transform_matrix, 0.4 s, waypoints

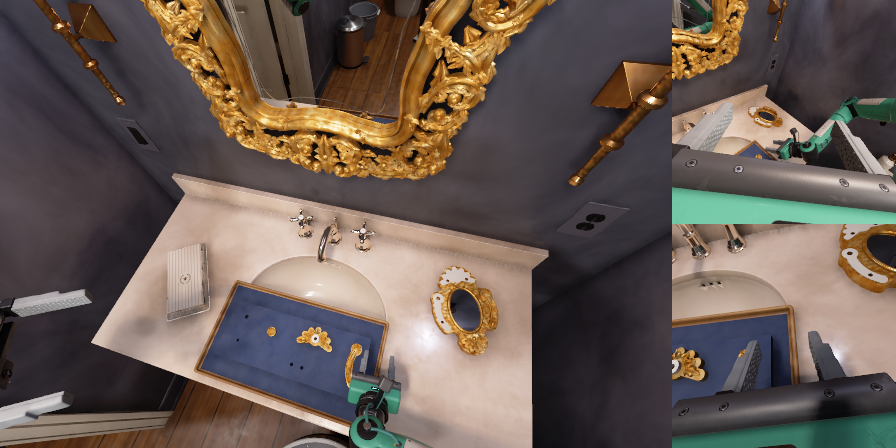R 474 -313 89, 76 -26 -60, -34 -94 -1, 53. L 480 63 594, 17 -96 -22, -97 -20 14, 110. Camera 381 -262 947, 50 1 -86, -12 -99 -8
right matrix: 0.563 -0.336 0.755 0.474 -0.208 -0.942 -0.264 -0.313 0.800 -0.009 -0.600 0.089; gripper: 0.053
left matrix: 0.173 -0.971 0.165 0.480 -0.192 -0.198 -0.961 0.063 0.966 0.135 -0.220 0.594; gripper: 0.110

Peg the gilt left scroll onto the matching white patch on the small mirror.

right matrix: 0.552 -0.367 0.749 0.452 -0.231 -0.930 -0.286 -0.236 0.801 -0.015 -0.598 0.074
left matrix: 0.172 -0.971 0.166 0.480 -0.191 -0.198 -0.962 0.064 0.966 0.134 -0.219 0.594
